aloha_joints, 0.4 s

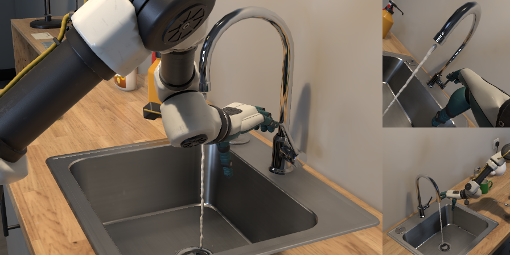R joints -14 139 116 -159 38 -54, 554 -406 284, 50 -16 -85, 81 -25 52, 96, tips 15 -12 123, 21 106 124, 4 106 125, -13 107 122, -28 104 102. Torso joints 254. Camera -423 -655 706, 88 32 -36, 34 -94 1
[-0.251, 2.419, 2.032, -2.772, 0.672, -0.935, 1.00, 0.015, -0.012, 0.123, 0.021, 0.106, 0.124, 0.004, 0.106, 0.125, -0.013, 0.107, 0.122, -0.028, 0.104, 0.102, 0.254]

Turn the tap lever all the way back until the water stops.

[-0.125, 2.352, 2.048, -2.677, 0.661, -1.097, 1.00, 0.015, -0.012, 0.123, 0.021, 0.106, 0.124, 0.004, 0.106, 0.125, -0.013, 0.107, 0.122, -0.028, 0.104, 0.102, 0.225]
